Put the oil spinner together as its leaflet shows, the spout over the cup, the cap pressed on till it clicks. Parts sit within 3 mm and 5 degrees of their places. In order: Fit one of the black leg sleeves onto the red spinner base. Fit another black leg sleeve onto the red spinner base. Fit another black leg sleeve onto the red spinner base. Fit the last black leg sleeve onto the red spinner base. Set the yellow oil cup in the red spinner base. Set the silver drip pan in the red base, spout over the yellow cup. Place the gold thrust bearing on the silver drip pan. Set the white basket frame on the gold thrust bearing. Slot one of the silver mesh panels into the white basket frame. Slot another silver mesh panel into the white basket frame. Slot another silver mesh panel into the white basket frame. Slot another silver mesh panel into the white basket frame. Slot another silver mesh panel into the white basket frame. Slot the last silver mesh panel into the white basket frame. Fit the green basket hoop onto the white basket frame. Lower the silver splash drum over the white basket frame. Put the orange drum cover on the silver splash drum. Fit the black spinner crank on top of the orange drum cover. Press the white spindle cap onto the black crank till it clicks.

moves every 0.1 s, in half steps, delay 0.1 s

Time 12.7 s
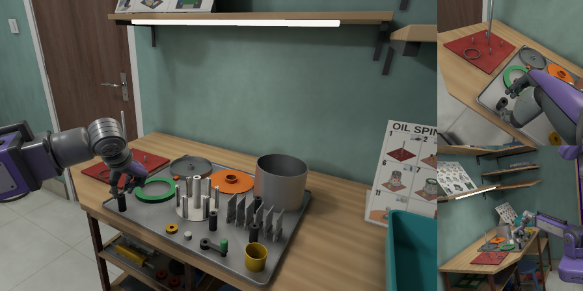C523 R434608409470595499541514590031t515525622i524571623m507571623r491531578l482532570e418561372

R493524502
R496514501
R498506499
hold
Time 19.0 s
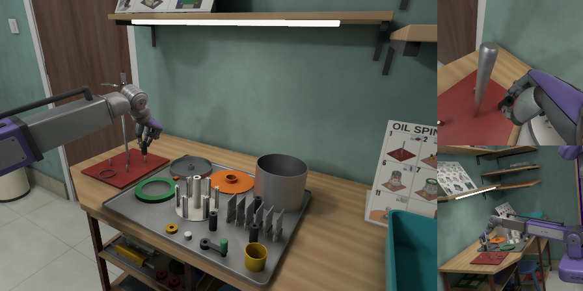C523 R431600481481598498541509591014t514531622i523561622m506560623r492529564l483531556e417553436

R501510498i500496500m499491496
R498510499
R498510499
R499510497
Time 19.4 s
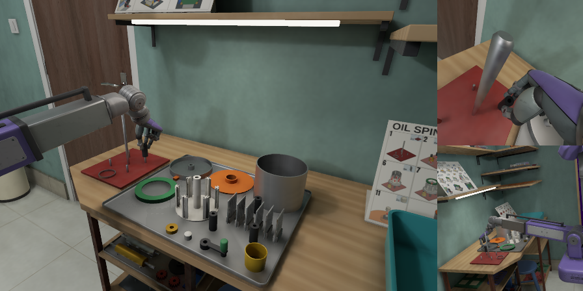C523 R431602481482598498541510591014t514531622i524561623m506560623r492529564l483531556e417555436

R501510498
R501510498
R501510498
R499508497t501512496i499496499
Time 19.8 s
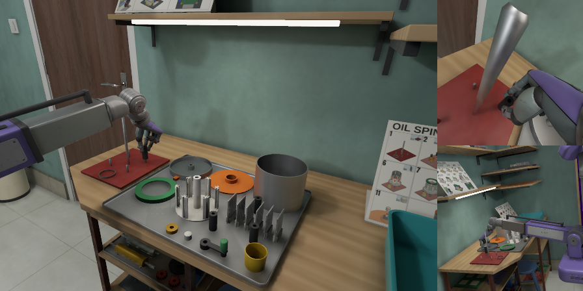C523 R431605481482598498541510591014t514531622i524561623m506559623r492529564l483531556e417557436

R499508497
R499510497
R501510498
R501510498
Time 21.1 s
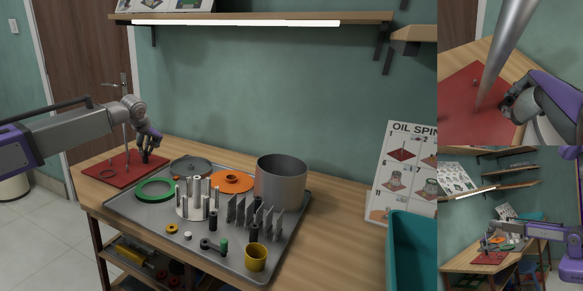C523 R431609481482598498541510591014t515531622i524561622m506559623r492529564l483531556e417560436

Rt500499500i500501500m500501500r499500500
Rr500500499
R498496499t500499500i500501500m500501500r500500499
R499490497i500502500m500502500
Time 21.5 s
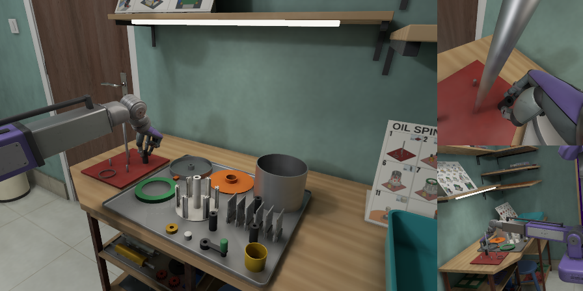C523 R431609481482598498541510591018t515529622i524562623m506561623r492529564l483531557e417560436

R501478498t500496500i500505500m500506500r500500501l500500501
R504464495t500495500i500508500m500509500r500500503l500501505
R513452481500506500500t500497500i500506500r499501509l500499507
R526446463500512500500l500501507
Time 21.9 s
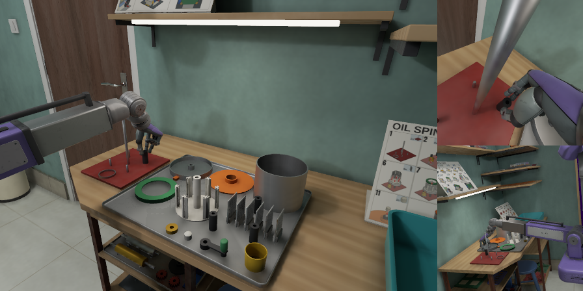C523 R432603480482598498542510590030t514525622i524570624m506569623r492529569l483531561e417555435

R544450435503522499500t501500500r499501506
R560460415503528499500m501500500r500502504l500501502
R568468403503532499500r500501503l500501502
R571472402501532498500r500501503l500501506
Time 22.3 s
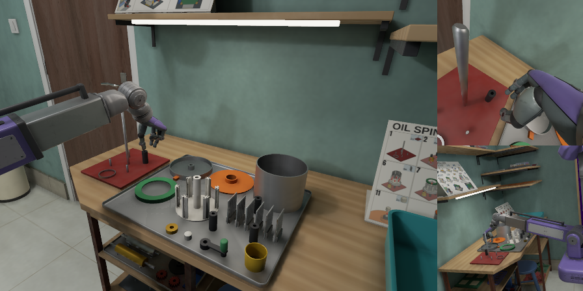C523 R443595466482598503557508582031t515525622i524570623m506570623r491531576l482532565e421549422

R572472398501534496500
R572474398501534496500
R572474400501532496500
R574476399499532497500
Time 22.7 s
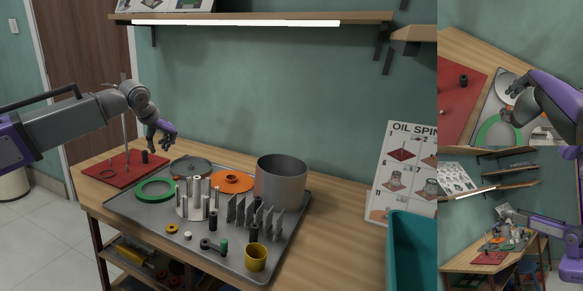C523 R457590446485599508574506567031t515525622i524570623m507570623r491531579l482532570e427545406

R572478400499532497500
R572480398499534496500
R572484398501534496500
R572490398501534496500
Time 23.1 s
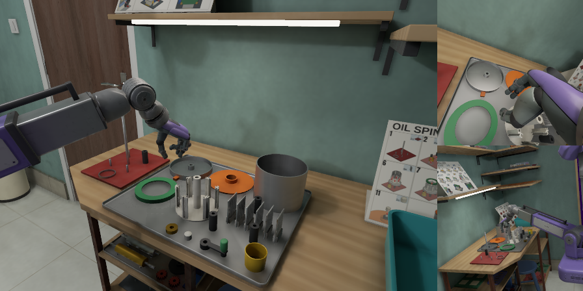C523 R472586426489599511587504549031t515525622i524570623m507570623r491531579l482532570e434543392

R574498399499534496500
R572504400499532496500
R571514402499534496500
R568524405499534497500
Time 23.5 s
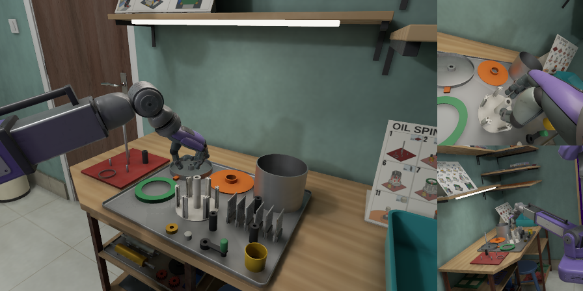C523 R484586409493599514595502531031t515525622i524571623m507570623r491531579l482532570e441544379

R560532415497530497500
R551540427497526497500
R539546444499520497500
R526544463499514497500
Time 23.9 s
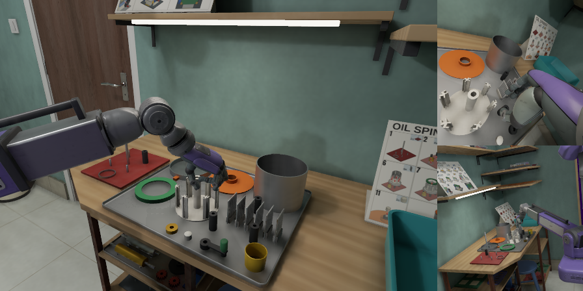C523 R497594392497599514599501510031t515525622i524571623m507570623r491531579l482532570e447550371

R516536478499508497500
R505522491499504497500
R501512498
hold
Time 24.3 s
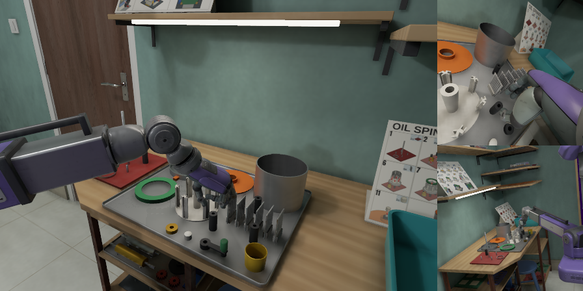C523 R499600389499599514600500506031t515525622i524571623m507570623r491531579l482532570e448555369

hold
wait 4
R497498501
hold
hold
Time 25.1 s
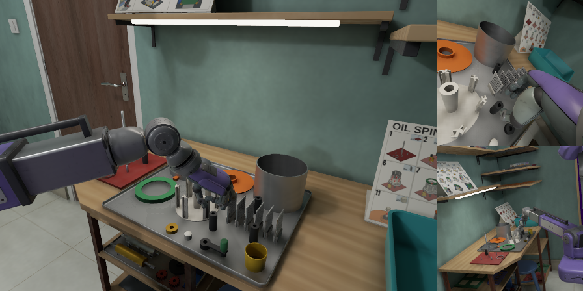C523 R499600389499599514600500506031t515525622i524571623m507570623r491531579l482532570e448555369

hold
R500506500
R499516502
R499530504
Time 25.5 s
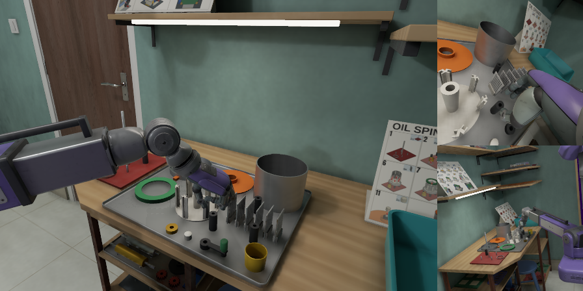C523 R499602390499599514600500506031t515525622i524571623m507570623r491531579l482532570e448556370

R499538504
R499540504
R499534504
R499524504
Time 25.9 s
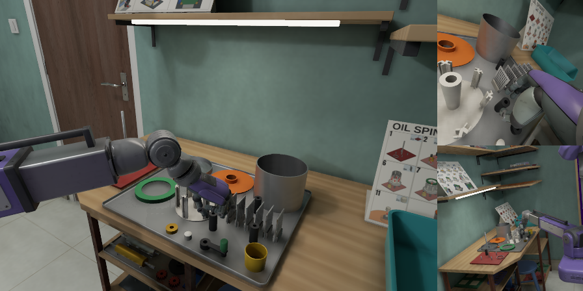C523 R499609391499599514600500506031t515525622i524571623m507570623r491531579l482532570e448563370

R499514502
hold
hold
hold
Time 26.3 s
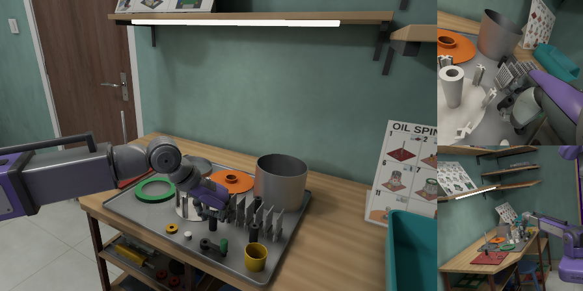C523 R499611391499599514600500506030t515525622i524570623m507570623r491531579l482532570e448564371

Rt500503500i500495500m500496500
Rt500505500i500493500m500494500
Ri500493499m500494499
Rt500504500i500493499m500494500
Rt500504500m500495500
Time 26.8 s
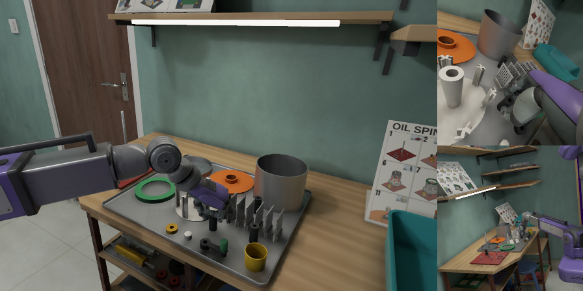C523 R499611391499599514600500506018t515529622i524562623m507563623r491531579l482532570e448564371

Rt500504500m500495500
Rt500501499i500501500m500499499
Rt500506498i499499500m499497499r500499498l500500499
Rt501512496i499496499m499495497r500499496l501499497
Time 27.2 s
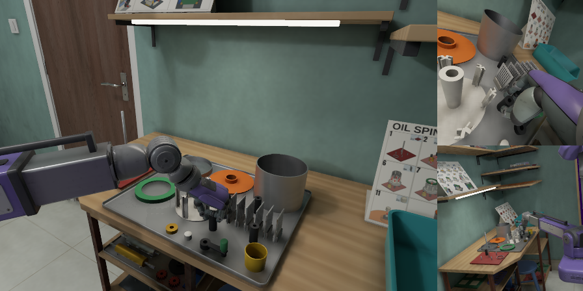C523 R499611391499599514600500506017t515530622i524562623m506561623r491531579l482532570e448564371

Ri499495499m500494498l501499496
R498496499t501508498m500495498r500499496l502499496
R498492499r500499496l502500496
R498482499t500508498r500499496l501500496
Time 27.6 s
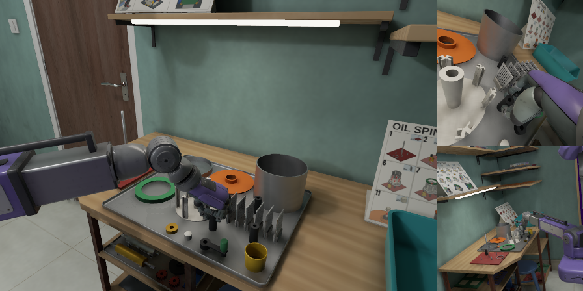C523 R499610391499599514600500506015t515531622i523561623m506561623r492530573l484531564e448564371

R500470500r500499496l501499496
R500464500i499497499m500496498r500499496l500499496
R500468500r500499496
R498478499r500499496l500500498
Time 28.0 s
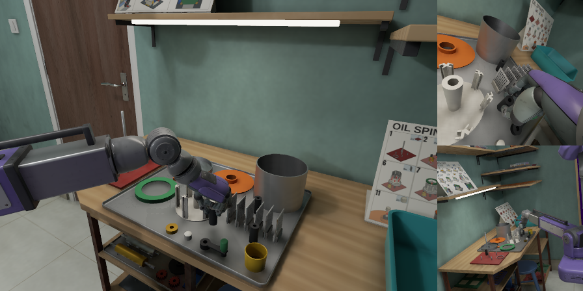C523 R499605391499599514600500506015t515531622i523561623m506561623r492529569l484530559e448559371

Ri500496499r500499496
hold
Rr500500497l500501499
hold
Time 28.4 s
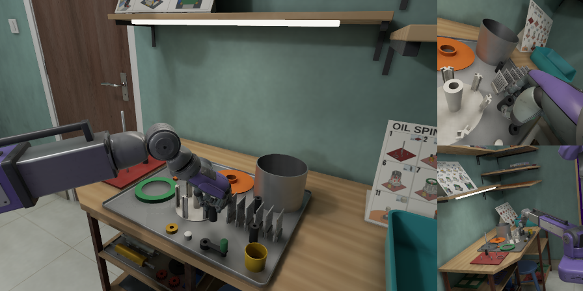C523 R499604391499599514600500506015t515531622i524561622m506561623r492528566l483531557e448558371

R500496500
R498488499r500501497
R494478498500498500500
R480460497500494500500
R464444500500488500500
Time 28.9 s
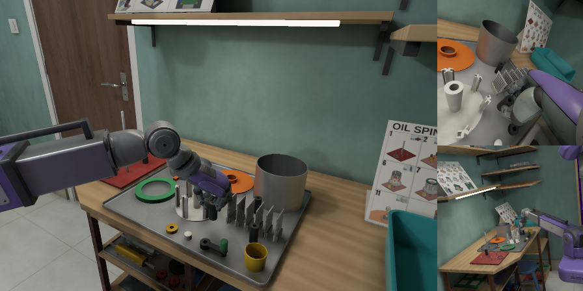C523 R498601391499599514600500507015t515531622i524561622m506561623r492529564l483531556e447555370

R442436509500478500500
R424440522501470503500t500509497i499495499m500495498
R411454541499468502500t501511496m499494498
R407468558499466502500t501512496i499494499
